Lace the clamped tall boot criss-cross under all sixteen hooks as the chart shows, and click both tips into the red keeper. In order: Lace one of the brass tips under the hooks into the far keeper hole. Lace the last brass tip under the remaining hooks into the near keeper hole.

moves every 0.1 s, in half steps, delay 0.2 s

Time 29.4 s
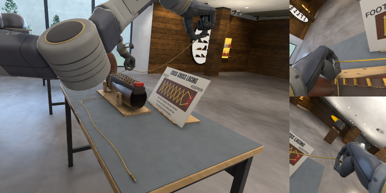C516 R548491405543587526574450545000t518538606i519553608m507545563r490543556l478542551e474504324 L479547555500600500437500422000t517460606i520451607m506455563r490457556l478458551e386511516

hold
hold
hold
hold
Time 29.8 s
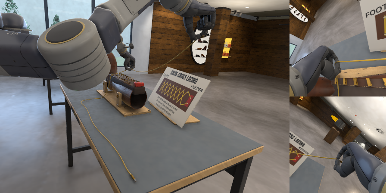C516 R548491405543587526574450545000t518538606i519553608m507545563r490543556l478542551e474504324 L479547555500600500437500422000t517460606i520451607m506455563r490457556l478458551e386511516

hold
hold
hold
hold
hold
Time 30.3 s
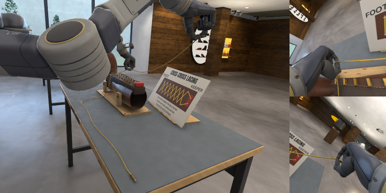C516 R548491405543587526574450545000t518538606i519553608m507545563r490543556l478542551e474504324 L479547555500600500437500422000t517460606i520451607m506455563r490457556l478458551e386511516

hold
hold
hold
Rt502521487i506478478
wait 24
Rt501521488i506478477
hold
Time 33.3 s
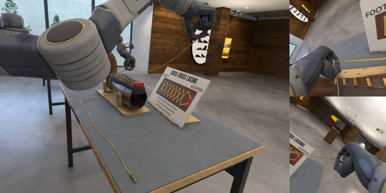C516 R548491405543587526574450545000t518538606i519553608m507545563r490543556l478542551e474504324 L479547555500600500437500422000t517460606i520451607m506455563r490457556l478458551e386511516

hold
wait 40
Rt501520489i506477476
hold
hold
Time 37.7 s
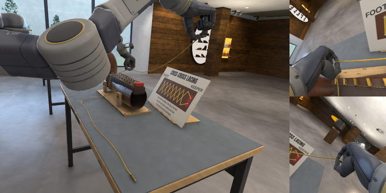C516 R548491405543587526574450545000t518538607i519553608m507545563r490543556l478542551e474504324 L479547555500600500437500422000t517460606i520451607m506455563r490457556l478458551e386511516

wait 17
R497498490 L506530501e510510497
R494498483500502500500 L512562503e513526495
R496500484 L512576499e511534495
R503500488 L509570493
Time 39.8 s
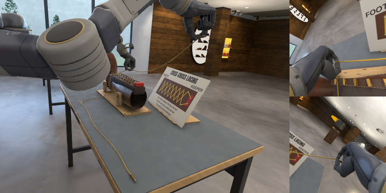C516 R548491405543587526574450545000t518538607i519553608m507545563r490543556l478542551e473504323 L479550556500600500437500422000t517460606i520451607m506455563r490457556l478458551e387512515

R513498470500504500500 L514540478
R523496451500506500500e494496483 L522506461
R528500441502510500500 L524490447
R528500441502512500500 L524484443
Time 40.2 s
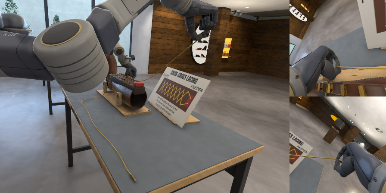C516 R549491401543587525575450544000t518538607i519553608m507545563r490543556l478542551e473505321 L483564554500600500437500422000t517460606i520451607m506455563r490457556l478458551e389518515

R523500453500510500500 L522476447
R517498468500506500500 L521466451
R510498479500504500500 L514448460500504500500e515474494
R506498481500504500500 L500432464500512500500e502464502
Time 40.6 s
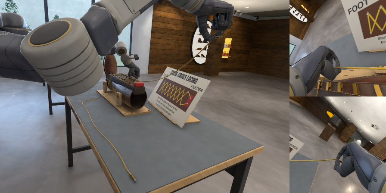C516 R556491389545587522578450538000t518538607i519553608m507545563r490543556l478542551e472505317 L489561543500600501437500422000t517460606i520451607m506455563r490457556l478458551e393517513

R504498481500504498500 L478432460500522500500e475472511
R504498483500504498500 L455444457498528500500e455484515
L437458455498532500500e436496519
L423476456500534500500e422508519
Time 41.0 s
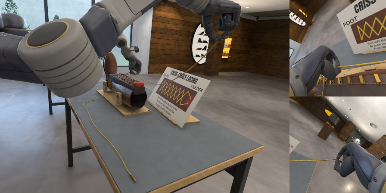C516 R558492385546587521579450536000t518538607i519553608m507545563r490543556l478542551e471505316 L489549534500600501430501428000t517460606i520451607m506455563r490457556l478458551e391511514

R493498507 L413490461498536500500e413516515
R488498517500496500500e503498508 L406500470498536500500e406526508
R479498532500492500500e503492510 L402506483498536500500e401532499
R473498545500490500500 L401510495498534500500
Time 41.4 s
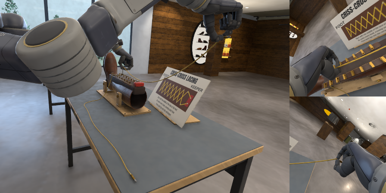C516 R558491384546586520579450535000t518538607i519553608m507545563r490543556l478542551e471505316 L473543525500600501415501448000t517460606i520451607m506455563r490457556l478458551e374511518

R467502552500488500500 L410520504498534500500
R469500552500488500500 L425530510498534500500
R478500537500490502500 L449548510500522502500
R484500524 L470564503e470540485
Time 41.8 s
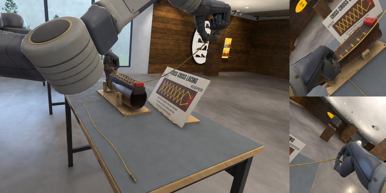C516 R553491394545586523576450541000t518538607i519553608m507545563r490543556l478542551e472505318 L453545523501600501404501472000t517460606i520451607m506455563r490457556l478458551e353519516

R490502515500496500500t500520489i506477475 L487574495e480538486
R491504509 L497570488e491538487
R501506492502502500500 L509540473e506522495
R513508470502506500500 L520508460e517506504
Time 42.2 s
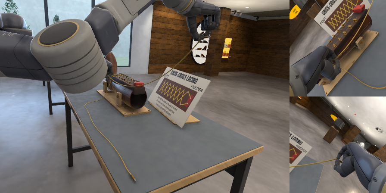C516 R549492401543587525574450545000t518538607i519553608m507545563r490543556l478542551e473505321 L446558524500600501402500481000t517460606i520451607m506455563r490457556l478458551e345529512

R520508460500506500500 L527490453500500500500e529492511
R520508458500508500500 L531484448e534490512
R516508464500508500500 L531476450e540484514
R513506468500506500500 L529468457500498500500e542478514
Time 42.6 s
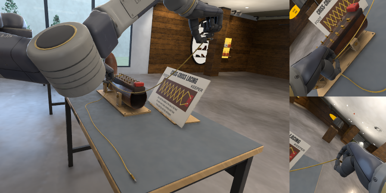C516 R552493396544587524576450542000t517538606i519553608m507545563r490543556l478542551e472506319 L450563517500600500402500481000t517460606i520451607m506455563r490457556l478458551e348531512

R511506473500506500500 L527450467500494500500e542464516
R510506477500506498500 L528434479500488500500e546456515
R510508479500506498500 L542434497500478500500e560452514
R508506481500504500500 L558442516500472498500e570448511
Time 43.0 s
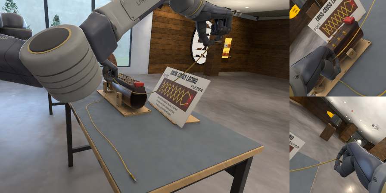C516 R555495390545587522578450538000t517538606i519553608m507545563r490543556l478542551e471507317 L457556508500600500402500479000t517460606i520451607m506455563r490457556l478458551e356526516

R506508485 L570460531500468498500
R501506494 L575476542500466500500
R494506505 L574490554500466500500
R488506515500496500500e500500500 L567500565502466500500e573478488
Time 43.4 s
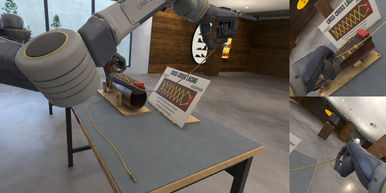C516 R558497386545587521579450536000t517538606i519553608m507545563r490543556l478542551e471509315 L469544511500600500408500460000t517460606i520451607m506455563r490457556l478458551e370516518

R479506530500492500500 L556506574502466500500e563482485
R474506539500490500500 L545510582502466498500e557492486
R471508547500490500500 L533520579502464498500e549502487
R471506545500490500500 L521524568502466500500e543502485
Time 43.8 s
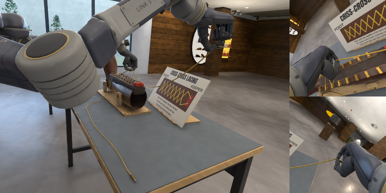C516 R556499389545587522578450538000t517538606i519553608m507545563r490543556l478542551e471509315 L484543525499600500421499438000t517460606i520451607m506455563r490457556l478458551e386511516

R481504528 L510518541502480500500e527502491
hold
hold
hold
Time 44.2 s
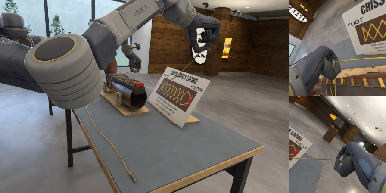C516 R551500398543587525575450543000t517538606i519553608m507545563r490543556l478542551e472510318 L490547539500600499437499422000t517460606i520451607m506455563r490457556l478458551e395510513

hold
hold
R498498498 L496500500
R496496498 L496498500
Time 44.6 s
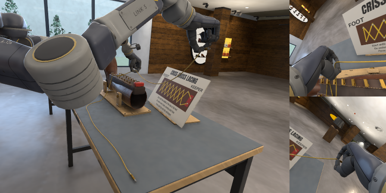C516 R551500398543587525575450543000t517538606i519553608m507545563r490543556l478542551e472510318 L489547539500600500437500422000t517460606i520451607m506455563r490457556l478458551e394511513

hold
hold
Rt501519490i506477474
hold
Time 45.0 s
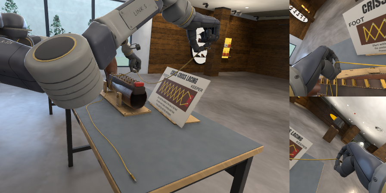C516 R551500398543587525575450543000t517538606i519553608m507545563r490543556l478542551e472510318 L489547539500600500437500422000t517460606i520451607m506455563r490457556l478458551e394511513

hold
hold
hold
hold
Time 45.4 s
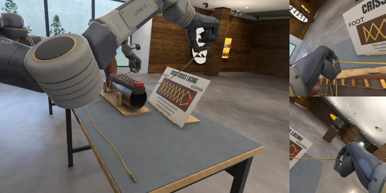C516 R551500398543587525575450543000t517538606i519553608m507545563r490543556l478542551e472510318 L489547539500600500437500422000t517460606i520451607m506455563r490457556l478458551e394511513

hold
hold
hold
hold
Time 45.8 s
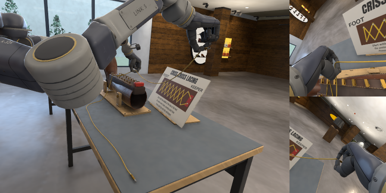C516 R551500398543587525575450543000t517538606i519553608m507545563r490543556l478542551e472510318 L489547539500600500437500422000t517460606i520451607m506455563r490457556l478458551e394511513

hold
hold
hold
hold
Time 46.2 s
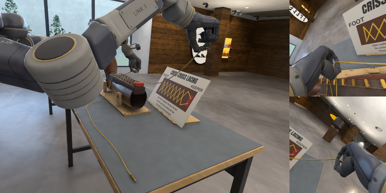C516 R551500398543587525575450543000t517538606i519553608m507545563r490543556l478542551e472510318 L489547539500600500437500422000t517460606i520451607m506455563r490457556l478458551e394511513

hold
hold
hold
hold
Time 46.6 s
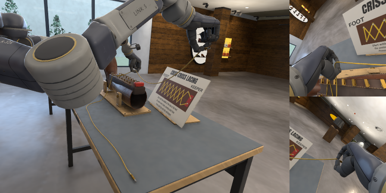C516 R551500398543587525575450543000t517538606i519553608m507545563r490543556l478542551e472510318 L489547539500600500437500422000t517460606i520451607m506455563r490457556l478458551e394511513

hold
hold
hold
hold
